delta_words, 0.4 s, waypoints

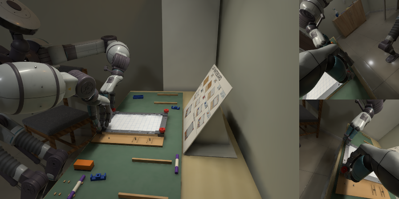R -228 399 796, 0 100 1, 36 -1 93, 21, tips 21 37 154, 33 76 154, 10 79 155. L -229 397 994, -1 100 -2, 36 2 93, 22, tips 22 -36 153, 34 -79 154, 10 -78 154. Base. Camera 1242, -1 34 94, 100 4 0

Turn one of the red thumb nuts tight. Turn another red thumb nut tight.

R left 29 away 10 tipaway 0 open 1t501501500i500502501m500500500 L right 29 near 10 tipaway 0 close 1t498498500i500500500m500499500 B500500500
